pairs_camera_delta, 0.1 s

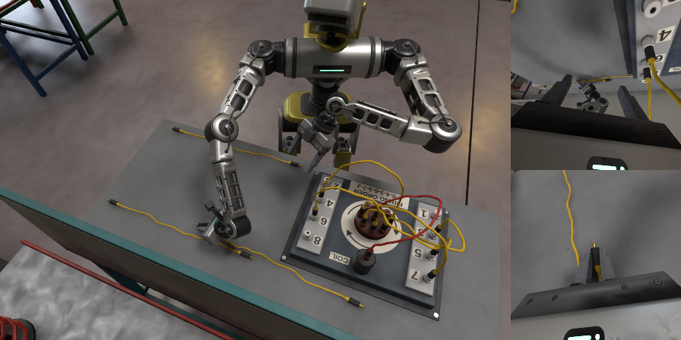R -179 194 1126, -62 13 77, 47 -73 50, 15. L 143 -34 1049, -44 75 50, 53 66 -53, 84. Base. Camera 1033, -5 -59 -80

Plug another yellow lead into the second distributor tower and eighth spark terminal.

R: position x=-9 y=-18 z=-20 rotation rx=-1.4 ry=+2.5 rz=-1.1 grip=-15 | L: position x=+0 y=+0 z=+0 | base forward=+0 left=+0 turn_left=+0.0
